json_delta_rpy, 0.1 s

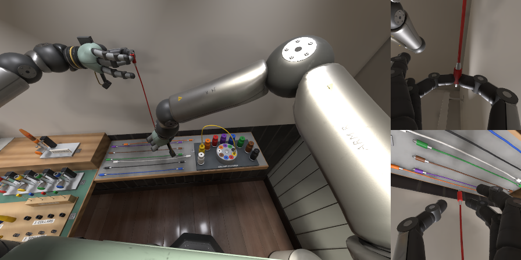R 527 202 1013, 40 33 -85, -64 77 0, 29, tips 0 -24 144, 23 41 146, 0 23 147, -23 42 147. L 559 233 1373, 15 -99 0, 99 15 0, 4, tips 0 13 129, 23 -78 145, 0 -9 130, -23 -78 145. Base. Camera 135 10 1513, 69 6 -72, 8 -100 0

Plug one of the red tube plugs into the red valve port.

{"right": {"position": {"x": 4.8, "y": 5.4, "z": -4.0}}, "left": {"grip": 0.00}}
